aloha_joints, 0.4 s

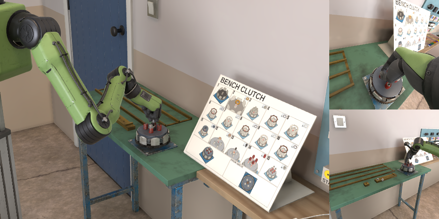R joints -10 39 127 -96 98, 412 -377 99, 32 6 -95, 22 -97 1, 2, tips 11 34 124, 16 57 127, 6 46 63, -10 43 56. Torso joints 714. Base. Camera -976 -1258 844, 79 47 -40, 52 -86 1
[-0.179, 0.674, 2.211, -1.670, 1.706, 0.02, 0.011, 0.034, 0.124, 0.016, 0.057, 0.127, 0.006, 0.046, 0.063, -0.010, 0.043, 0.056, 0.714, 0.000, 0.000, 0.000]

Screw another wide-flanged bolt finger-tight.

[-0.179, 0.672, 2.211, -1.673, 1.707, 0.18, 0.014, 0.025, 0.124, 0.015, 0.070, 0.125, 0.006, 0.044, 0.069, -0.010, 0.041, 0.061, 0.714, 0.000, 0.000, 0.000]
